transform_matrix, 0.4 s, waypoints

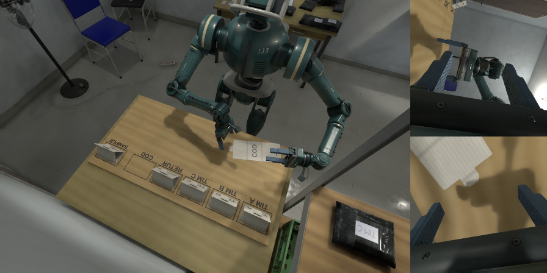R 379 32 106, 5 23 -97, 100 -7 3, 104. L 435 253 218, 27 -96 -2, 1 -2 100, 70. Base. Camera 929 168 1050, -47 -22 -85, -42 91 0
right matrix: 0.059 0.997 0.046 0.379 0.970 -0.069 0.235 0.032 0.237 0.031 -0.971 0.106; gripper: 0.104
left matrix: 0.964 0.008 0.266 0.435 0.266 -0.018 -0.964 0.253 -0.003 1.000 -0.020 0.218; gripper: 0.070
base: 0.000 0.000 0.000

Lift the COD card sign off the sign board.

right matrix: -0.302 0.953 0.010 0.371 0.953 0.302 0.021 0.060 0.017 0.016 -1.000 0.067
left matrix: 0.966 0.016 0.258 0.434 0.258 0.004 -0.966 0.252 -0.016 1.000 0.000 0.218
